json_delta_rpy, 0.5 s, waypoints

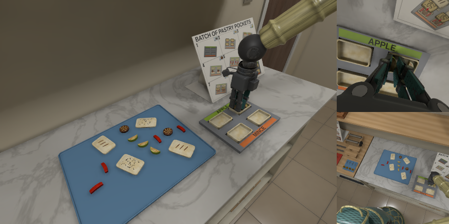R 646 -361 44, 0 0 -100, 3 -100 0, 15. Base. Camera 333 174 499, 64 -41 -65, -57 -82 -6

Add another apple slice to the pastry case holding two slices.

{"arm": {"position": {"x": 0.1, "y": 0.2, "z": -1.2}, "rotation": {"roll": 0.1, "pitch": -0.1, "yaw": -0.1}}}
